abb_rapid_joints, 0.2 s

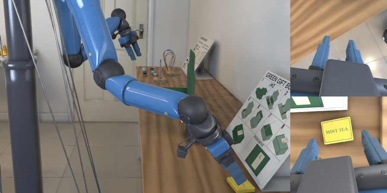R joints 58 20 69 29 -69 -59, 457 -632 856, 57 -5 -82, -10 -100 0, 85. L joints 24 -3 135 10 -109 -79, 430 330 1030, 42 0 -91, -79 -50 -37, 34. Torso joints 745. Base. Camera -28 -1392 1304, 28 92 -27, 96 -28 2
T_ROB_R: MoveAbsJ [58.3,19.8,69.4,29.4,-68.9,-58.5], vmax, fine, tool0;
T_ROB_R: g_MoveTo 85.5;
T_ROB_L: MoveAbsJ [24.0,-2.5,135.0,10.3,-109.3,-78.7], vmax, fine, tool0;
T_ROB_L: g_MoveTo 34.2;
Set_torso [745.0];
Set_base [0.0,0.0,0.0];

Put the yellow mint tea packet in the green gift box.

T_ROB_R: MoveAbsJ [58.1,19.8,69.2,29.2,-68.6,-58.3], vmax, fine, tool0;
T_ROB_L: MoveAbsJ [23.9,-2.5,135.1,10.2,-109.3,-78.6], vmax, fine, tool0;
Set_base [0.0,0.1,0.0];
